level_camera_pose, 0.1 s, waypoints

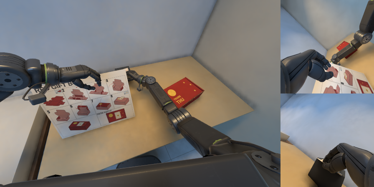R -108 497 531, -72 63 29, -46 -75 48, 0, tips 12 34 104, 17 44 105, 4 49 105, -10 51 102, -23 44 92. L -174 279 255, 28 94 20, -76 34 -55, 13, tips 12 -27 104, 17 -52 105, 4 -52 105, -10 -53 102, -23 -55 92. Base. Head -6 52. Camera 1360, 0 79 61, 100 0 0
R473624383428563529454425548000t500500500i500500500m500500500r500500500l500500500 L457570314528594520424534445013t500500500i500500500m500500500r500500500l500500500 B500500500 E500500

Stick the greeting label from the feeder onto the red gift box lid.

R475619377428563528454426549000t503510496i500493497m500496499 Lt501500500 B500501500 E499500
